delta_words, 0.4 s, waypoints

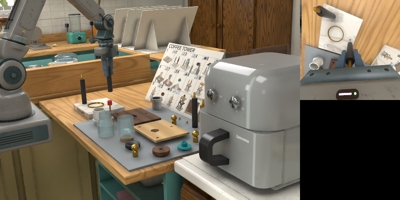R -204 362 1749, 1 100 0, 58 -1 82, 21. Base. Camera 1422, -1 27 96, 100 5 0

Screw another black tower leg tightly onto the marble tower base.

R left 3 down 17 away 3 tipaway 0 close 21 B500500500
